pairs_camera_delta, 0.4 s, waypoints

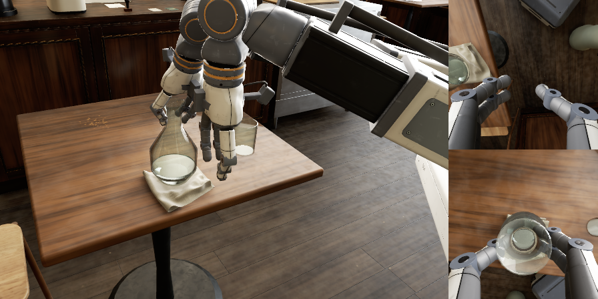R -113 -73 819, -29 62 73, 77 -30 56, 29, tips 0 -24 145, 12 21 146, -12 24 147. L -11 20 614, -6 82 57, 28 56 -78, 34, tips 0 26 145, 12 -25 147, -12 -25 147. Camera 1269, 4 -86 -50

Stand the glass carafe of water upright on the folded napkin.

R: position x=+0 y=+5 z=+3 grip=-15 thumb thumb_x=+0 thumb_y=+22 thumb_z=-9 index index_x=+0 index_y=-16 index_z=-6 middle middle_x=+0 middle_y=-20 middle_z=-7 | L: position x=+0 y=+0 z=+0 grip=+1 thumb thumb_x=+0 thumb_y=+1 thumb_z=+0 index index_x=+0 index_y=+0 index_z=+0 middle middle_x=+0 middle_y=-1 middle_z=+0
